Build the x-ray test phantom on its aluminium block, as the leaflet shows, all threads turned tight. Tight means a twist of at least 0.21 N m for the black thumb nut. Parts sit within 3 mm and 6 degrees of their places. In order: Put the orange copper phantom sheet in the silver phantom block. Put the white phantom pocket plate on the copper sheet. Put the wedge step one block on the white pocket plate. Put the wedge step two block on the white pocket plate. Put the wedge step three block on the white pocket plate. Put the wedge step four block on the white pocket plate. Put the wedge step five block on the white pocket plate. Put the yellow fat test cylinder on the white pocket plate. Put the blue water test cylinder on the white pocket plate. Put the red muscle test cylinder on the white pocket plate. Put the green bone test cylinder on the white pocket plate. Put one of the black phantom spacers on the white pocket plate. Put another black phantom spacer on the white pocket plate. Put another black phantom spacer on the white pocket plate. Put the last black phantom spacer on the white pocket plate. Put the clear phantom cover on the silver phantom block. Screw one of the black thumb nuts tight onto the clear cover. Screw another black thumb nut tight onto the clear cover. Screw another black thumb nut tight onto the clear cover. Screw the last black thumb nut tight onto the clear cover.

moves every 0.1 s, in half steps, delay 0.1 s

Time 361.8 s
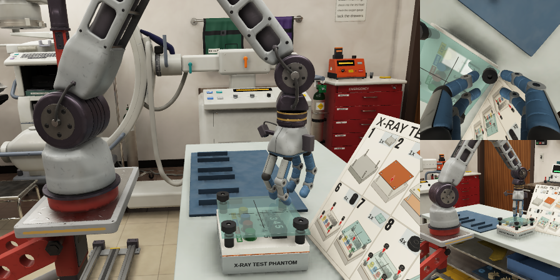C515 R539574417500600500573500569037t518474647i518527647m482526646r482474647e476442429

R504500518501374498500
R501500518501374498500
R497500518500374500500
R494500518498372499500
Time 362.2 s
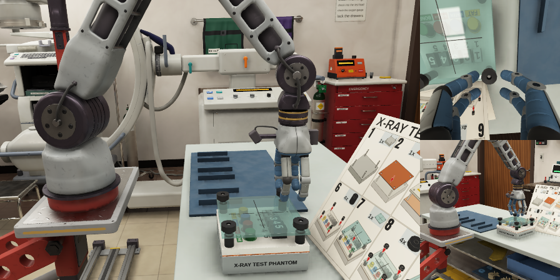C515 R540574421500600501492499600037t518474647i518527647m482526646r482474647e476442431

R490500517500372500500t500504500i500496500m500497500r500504500
R486500512500374500500t500507500i500493500m500494500r500507500
R488500509500402500500t500510500i500490500m500491500r500510500
R492500504500448500500t500510500i500489500m500489500r500511500
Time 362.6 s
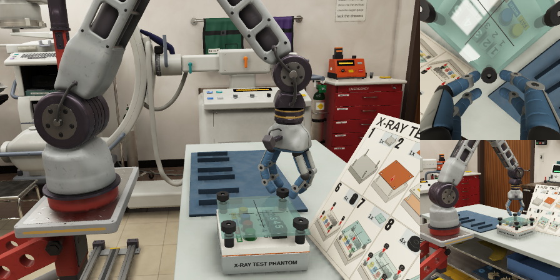C515 R538574424500600500417500556030t518477647i518524647m482524646r482477647e475441433

R499500502500484500500t500500499i500494500m500496501r500505500
Ri500500499m500496500r500505500
Rt500507498i500494498m500497499r500503499
Rt500512497i500488496m500491496r500509496
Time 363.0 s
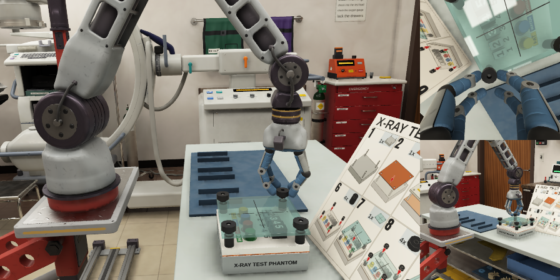C515 R537574425500600500406500535024t518479647i518519648m482516647r482486647e475441433

R502500501500508500500t500516495i500482493m500486493r500514493
R507500498500550500500t500515495i500480492m500487494r500513494
R512500491500596500500m500492497
R512500487500622500500r500507497
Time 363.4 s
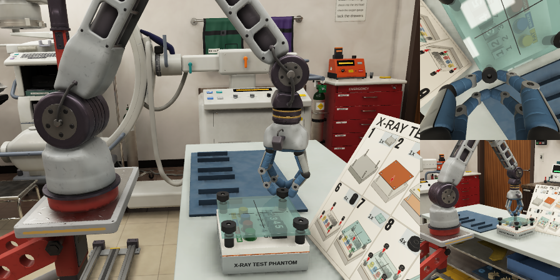C515 R538574425500600500412500547021t518481647i518518647m482507643r482495643e475441433

R509500484502626501500
R506500482502626501500
R501500481500626500500
R499500482500626500500
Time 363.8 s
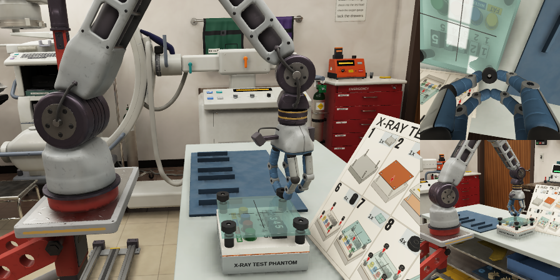C515 R540574421500600501479499598020t518481647i518518647m482507643r482495643e476442431

R493500482502626501500
R490500483502628501500
R485500486500628500500
R483500490500626500500
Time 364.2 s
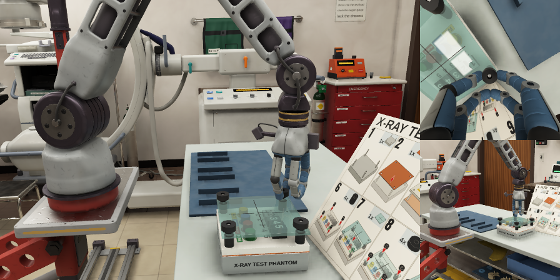C515 R540574418500600501563499578020t518482647i518518647m482507643r482495643e476442429

R480500493500626500500
R480500497502626501500
R480500503502626501500
R481500506502626501500
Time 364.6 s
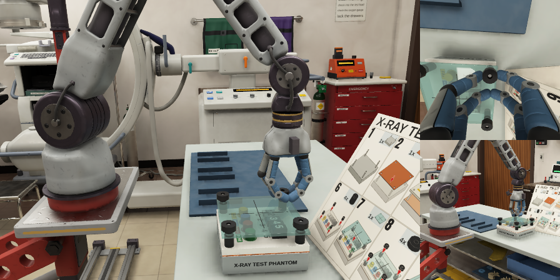C515 R536574416501600500600499500020t518482647i518519647m482507643r482495643e474440429

R483500510500626500500
R485500514500626500500
R488500516500626500500
R493500520500626500500
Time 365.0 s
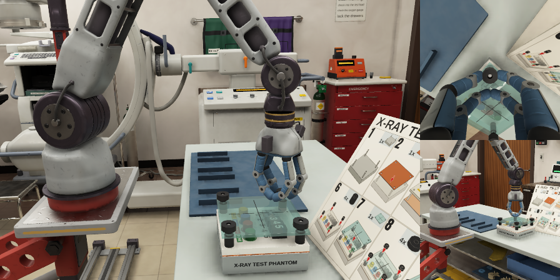C515 R532574418500600500563500422020t518482647i518519647m482507643r482495643e472439430

R497500520500626500500
R500500520502626501500
R506500519502628501500
R510500517500628500500
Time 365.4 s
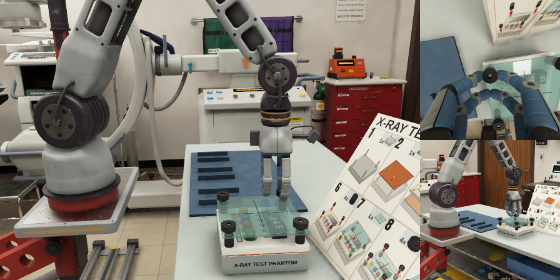C515 R532574422500600500479500402020t518482647i518519647m482507643r482495643e471439432

R512500514500626500500t500510497i500485495m500495498r500505498
R514500511500626500500t500503499i500495498m500498499r500502499
R516500509500618500500t500500499i500501500m500501500r500499500
R511502506500578500500t500500499
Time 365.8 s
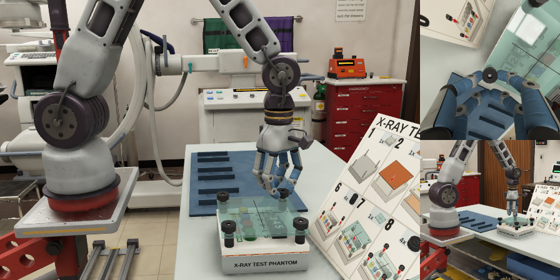C515 R534574425500600500411500455021t518481647i518519647m482507643r482494643e473439433

Rt500500499i500501500m500501500r500499500
Rt500499500i500501500m500501500r500499500
Rt500497500i500503500m500503500r500497500
Rt500494500i500506500m500510501r500490501
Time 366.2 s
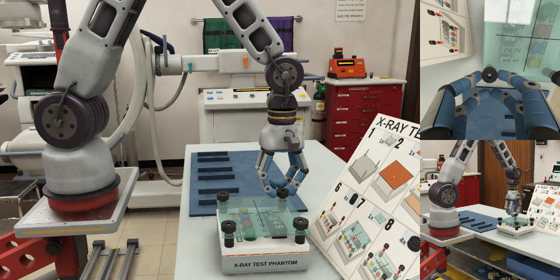C515 R535574425500600500401500488025t518480647i518521647m482508643r482493643e474440433

Rt500493499i500507499m500515502r500484502
Rt500496500i500504500m500513503r500485503
R497498498500474500500i500501500m500509502
R489498494501426498500r500495501
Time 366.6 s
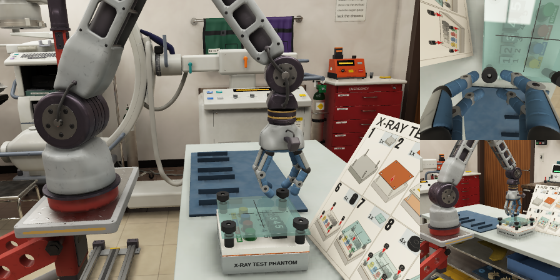C515 R535574425500600500401500488038t518473646i518527647m482521645r482479645e474440433

R484500491501390498500
R484500488500376500500m500502500
R488500486498374499500r500499500
R490498483498374499500
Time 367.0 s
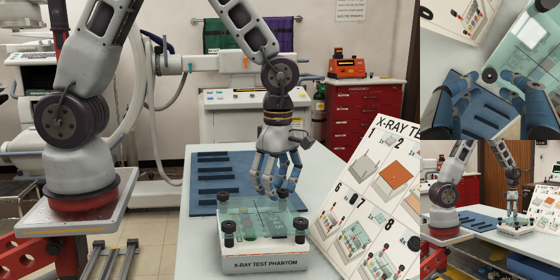C515 R533574424500600500429500430038t518473647i518527647m482526646r482474646e472439432

R494500481500374500500
R499500482500374500500
R503500482500374500500
R507498483498374499500
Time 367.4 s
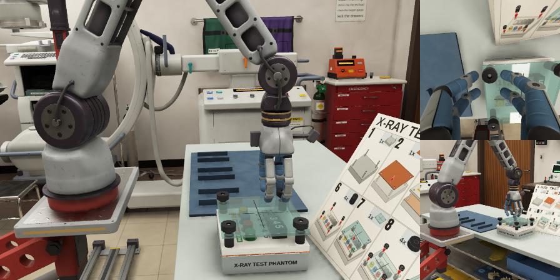C515 R532574420500600501510501400038t518473647i518527647m482527646r482474646e471439431

R512500484498372499500
R515500486500372500500
R517500490500374500500
R518500493500374500500
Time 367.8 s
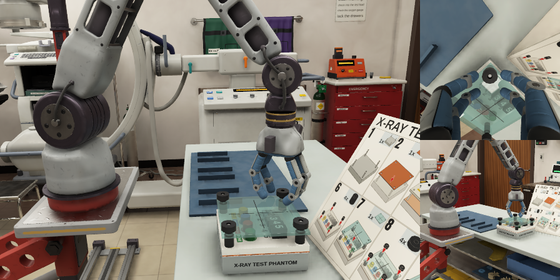C515 R534574417500600500584500446038t518473647i518527647m482527646r482474646e472440429

R518500499498374499500
R518502503498374499500
R518500509498374499500
R516500512500374500500
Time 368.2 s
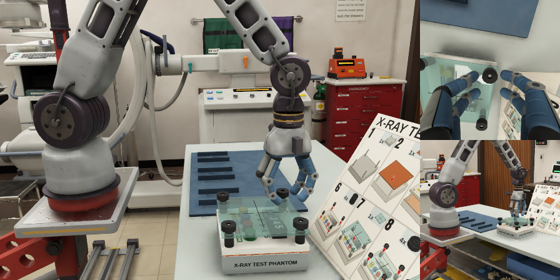C515 R537574416500600500595500531038t518473647i518527647m482527646r482474646e475441429

R512500514500374500500
R510500517500374500500
R506500519498374499500
R501500518498374499500
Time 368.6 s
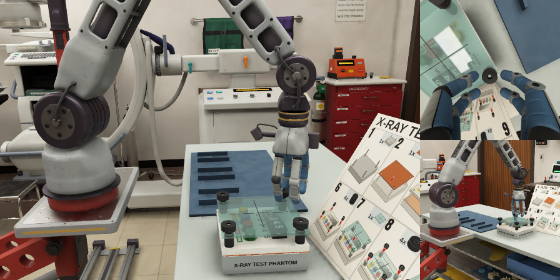C515 R540574419500600500535500594038t518473647i518527647m482527646r482474646e476442430

R497500518500374500500
R494500518500374500500
R488500516500374500500t500504500i500496500m500497500r500503500
R485500514500374500500t500508500i500492500m500493500r500507500
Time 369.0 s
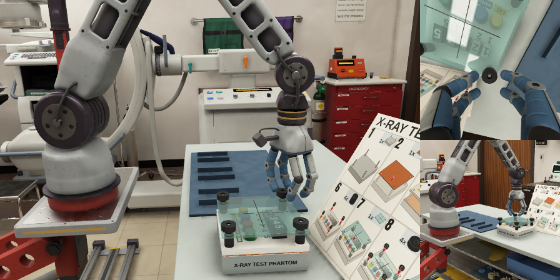C515 R540574423500600500449500586038t518473647i518527647m482527646r482474646e476442432

R488500509500400500500t500510500i500489500m500490500r500510500
R494500505500446500500t500511500i500489500m500489500r500511500
Rt500500499i500497499m500495500r500505500
R500500500i500499499m500495500r500505500
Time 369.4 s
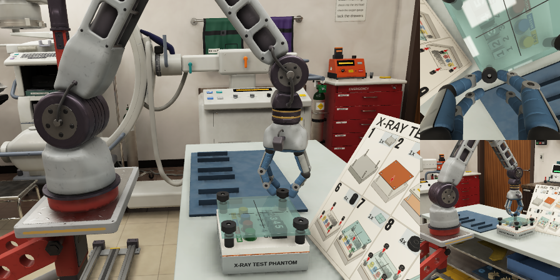C515 R538574425500600500407500536023t518480648i518519648m482518647r482483647e475441433

Rt500508498i500492498m500497499r500503499
R504500498501528498500t500513497i500486496m500491497r500509497
R509500494501574498500t500516495i500480493m500486494r500514494
R513500490500612500500t500516494i500479491m500488494r500512494
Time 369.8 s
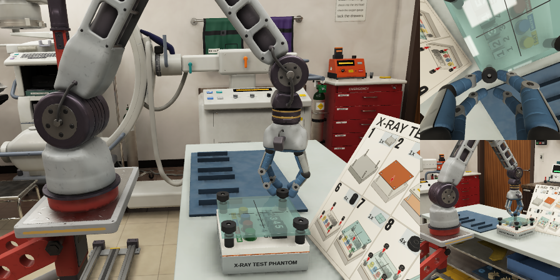C515 R538574425500600500409500541021t518481647i518518648m482512645r482489646e475441433

R512500487502624501500i500480492m500493496
R507500483502626501500
R504500481502628501500r500506497
R500500480500628500500
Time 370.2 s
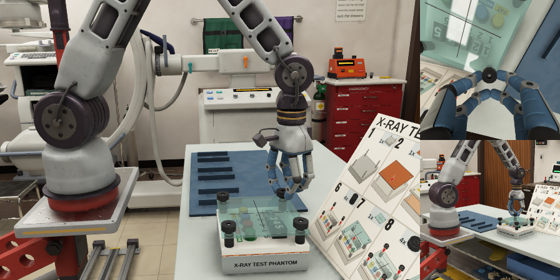C515 R540574422501600501468499595020t518481647i518518647m482506643r482494643e476442431

R496500482500626500500
R491500481502626501500
R489500484502626501500
R484500488502626501500
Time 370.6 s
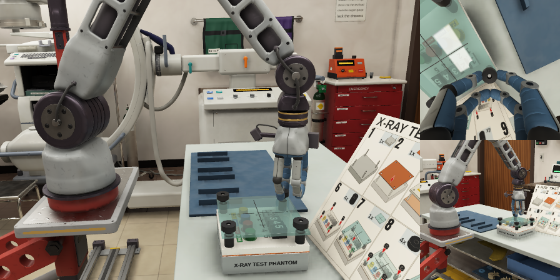C515 R540574418501600500554499584020t518482647i518518647m482506643r482494643e476442430

R482500491500626500500
R481500496500628500500
R480500500502628501500
R480500503503626500500
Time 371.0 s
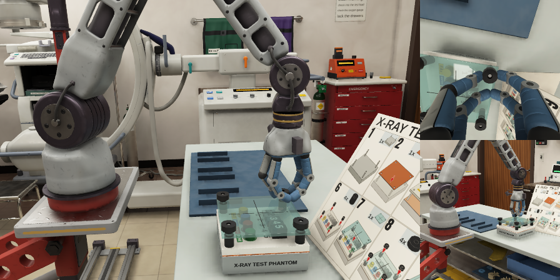C515 R536574416501600500599499511020t518482647i518518648m482506643r482494643e474441429

R481500509500626500500
R483500513500626500500
R486500515502626501500
R490500517503626500500
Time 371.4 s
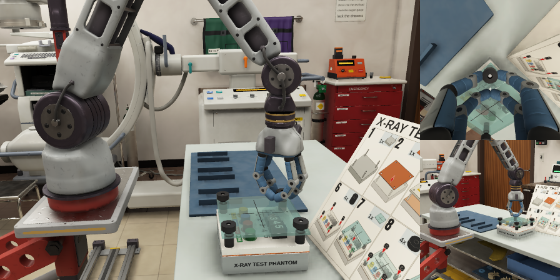C515 R533574417501600499571499429020t518482647i518519648m482506643r482494643e472439430

R496500519502628501500
R500500520500628500500
R503500520500626500500
R507500518501626498500
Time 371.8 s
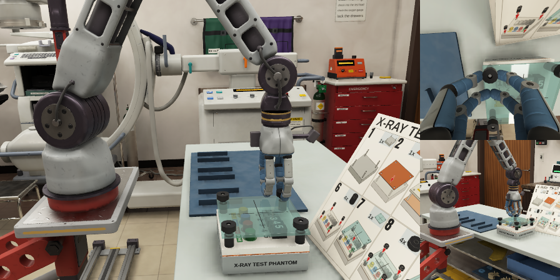C515 R532574421500600500489500401020t518482647i518519648m482506643r482494643e471439431

R511500516503626500500
R513500512502626501500t500507498i500489497m500497499r500503499
R517500510502628501500t500501500i500500501m500499500r500501500
R514500505500600500500t500499500i500501500m500501500r500499500
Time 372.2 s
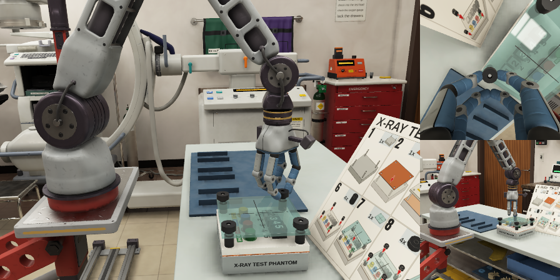C515 R534574424500600500416500446021t518482647i518519648m482506643r482494643e472439433

R506502502500552500500
R502502501500516500500t500500499i500501499m500501499r500499499
Rt500500499m500501500r500499500
Rt500496500i500505500m500505501r500495501
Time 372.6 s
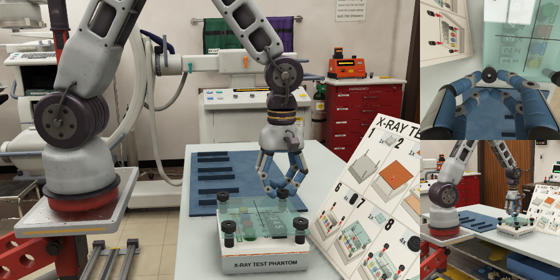C515 R535574425500600500401500489024t518480648i518520648m482508643r482493643e473440433

Rt501492499i500506499m500513502r500486502
Ri500506499m500515503r500484503
R500498500500496500500t501497499i500503499m500512502r500487502
R495498496500460500500t500501500m500507502
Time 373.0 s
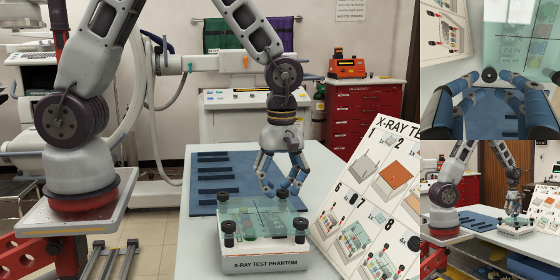C515 R535574425500600500401500489036t518473647i518525647m482518645r482482645e474440433

R488498493500412500500m500504501r500496501
R484500491500382500500
R484500488500374500500
R489500484500374500500m500501500
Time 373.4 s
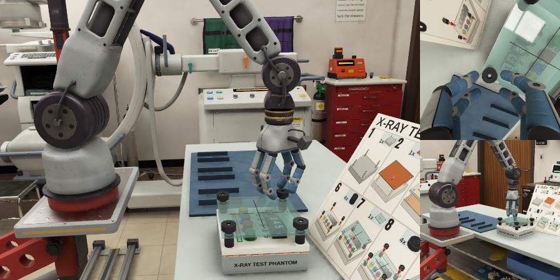C515 R533574424500600500419500442037t518474646i518527646m482525647r482474646e472439433

R491498481501374498500
R496498482501374498500
R499498482498374499500
R504500481498374499500
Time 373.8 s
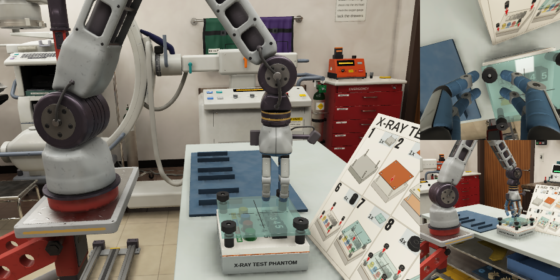C515 R532574421501600501494501400037t518474646i518527646m482526647r482474647e471439431

R507500483500372500500
R514500485500372500500
R516500489498374499500
R516500492498374499500
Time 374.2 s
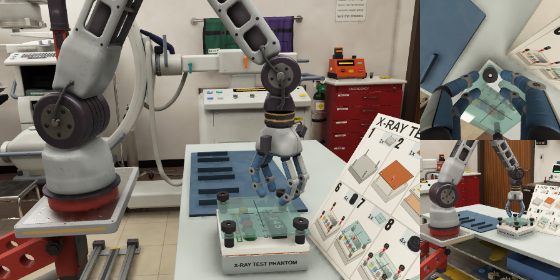C515 R533574417500600501575500433037t518474646i518527646m482526647r482474647e472439429

R518500496500374500500
R518500499500374500500
R518502503498374499500
R518500509498374499500
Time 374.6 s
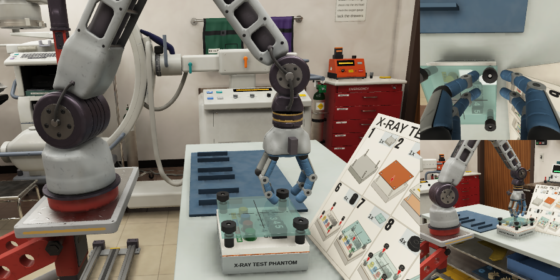C515 R537574416500600501599500516037t518474646i518527646m482526647r482474647e474441429

R516500512500374500500
R511500516500372500500
R507500518500372500500
R506500519498374499500
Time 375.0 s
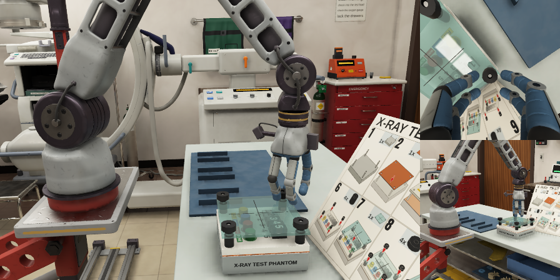C515 R540574418500600501549500587037t518474646i518527646m482526647r482474647e476442430

R501500518501374498500
R496500519501374498500
R493500517500374500500
R488500516498374499500
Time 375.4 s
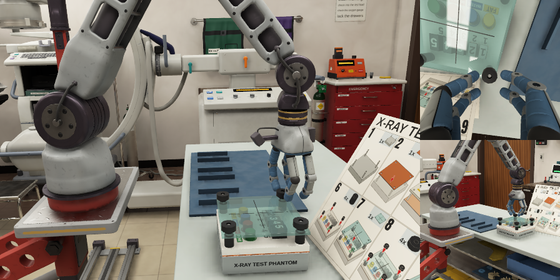C515 R540574422500600501463499593037t518474646i518527646m482526647r482474647e476442431

R486500512498376499500
R488500506500414500500
R496500502500462500500
hold
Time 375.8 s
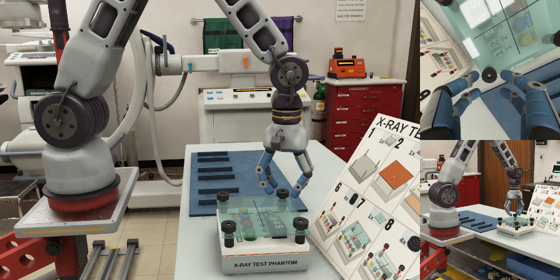C515 R538574425500600500408500538037t518474646i518527646m482526647r482474647e475441433

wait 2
Rt500503500i500497500m500497500r500503500
R500502500t500506500i500494500m500494500r500506500
Rt500509500i500491500m500491500r500509500
Rt500510500i500489500m500489500r500511500
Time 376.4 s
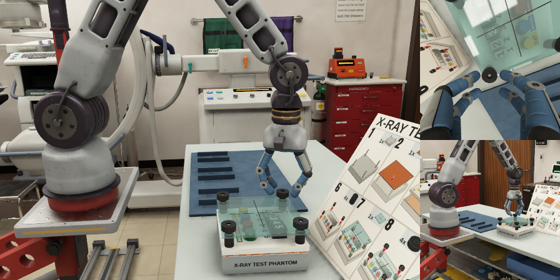C515 R538574425500600500406500535031t518477646i518524646m482524647r482476647e475441433

Rt500503500i500495500m500495500r500505500
R500500500500506500500t500509496i500487495m500489495r500511495
R505502496500544500500t500519491i500474487m500478488r500522488
R510502493500584500500t500526486i500465480m500471482r500529482
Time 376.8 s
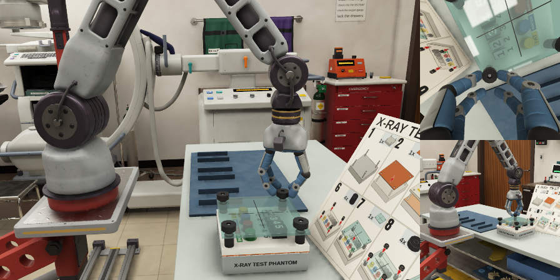C515 R538574425500600500407500537023t518481647i518519647m482514646r482486646e475441433

R513500490502606501500i500467482m500480488r500521488
R510500487502610501500t500527487i500465481m500479488r500522488
R508500486500612500500
R505498484500612500500i500464481
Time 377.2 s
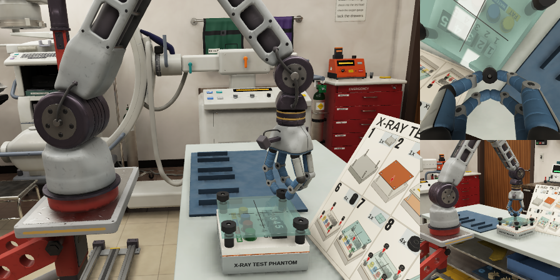C515 R540574423500600501449499586019t518482646i518518646m482505641r482495641e476442432

R502498484500612500500
R497500483500612500500
R495500484500612500500
R491498486500612500500
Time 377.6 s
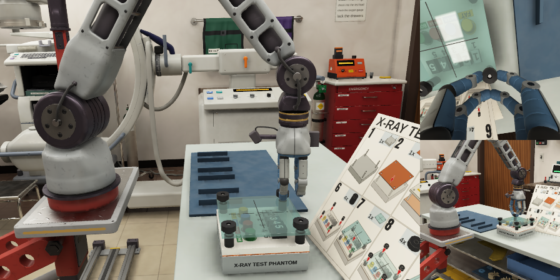C515 R540574419500600500526500597019t518482646i518518646m482506641r482496641e476442430

R490500487502612501500
R487500490502612501500
R485500494502612501500
R484500495500612500500
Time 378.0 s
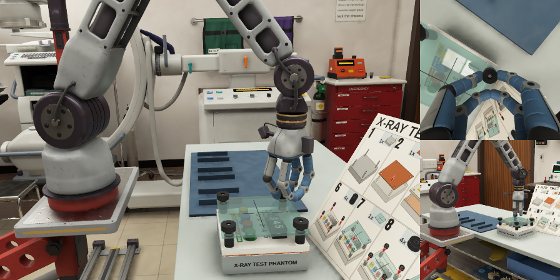C515 R538574417500600500587500550019t518483646i518518646m482506641r482496641e475442429

R484500498500612500500
R483500503500608500500
R486500505502594501500
R489500504502580501500
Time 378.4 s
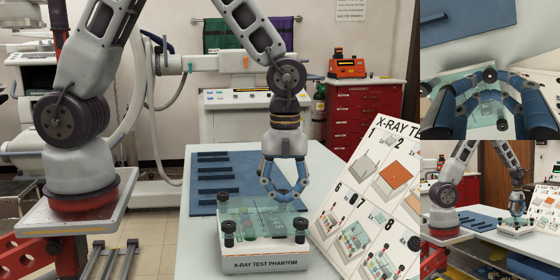C515 R535574416500600500597500474019t518483646i518518646m482506641r482496641e473440429

R491500506500572500500
R492498507499568502500
R492500507500568500500
R494500508500570500500t501525488i499463480m500478488
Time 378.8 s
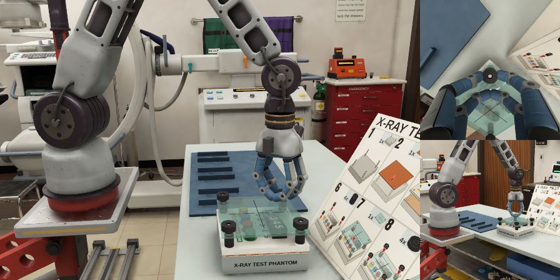C515 R533574418500600500570500429019t518483646i518518646m482506641r482496641e472440429

R496498509500570500500
R496500509502568501500
R497498510502568501500
R499498512500570500500
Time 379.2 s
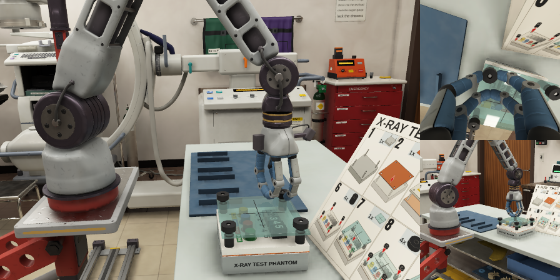C515 R532574419500600500528500404019t518483646i518518646m482505642r482495642e472439430

R500500510500570500500
R500498510500568500500
R503500510500568500500
R503500510500570500500
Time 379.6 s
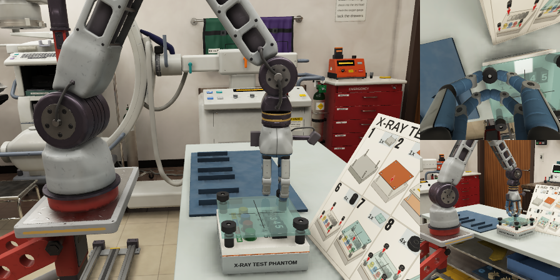C515 R532574421500600500480500402019t518483646i518518646m482505642r482495642e472439431

R506498509500570500500
R506498509500568500500
R505500506501552498500i499464480m500478487
R502500504501536498500
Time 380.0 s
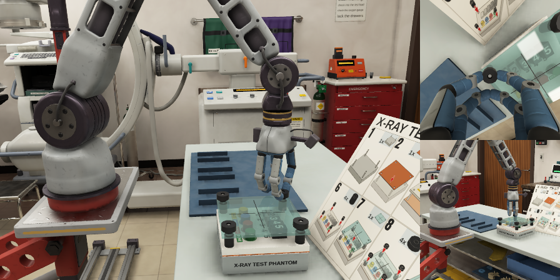C515 R533574423500600500437500422019t517483646i518518646m482505642r482495642e472439432

R498500499500490500500i499464480
R497500498499478502500i499464480
Ri498464480
Ri498464480
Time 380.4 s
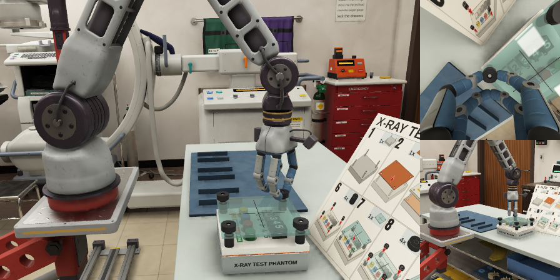C515 R533574424500600500435500424019t518483646i518518646m482505642r482495642e472439432

Ri498464480
Rt500516494i499477490m500486493r500514493
R500498500t500503499i500496499m500497499r500503499
Rt500499500i500501500m500501500r500499500
R500498500
Rt500500499r500500499
Rt500500499i500500499m500500499r500500499
Rt500497500i500503500m500503500r500497500
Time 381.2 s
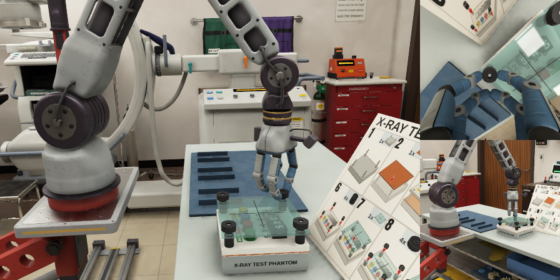C515 R533574424500600500435500424024t518480647i518520647m482507642r482493643e472439432

Rt501492500i500508499m500513502r500487502
Rt501492500i500507500m500515503r500484503
Rt501496500i500504500m500514503r500486503
Rt500501500r500491502
R500484500m500505502
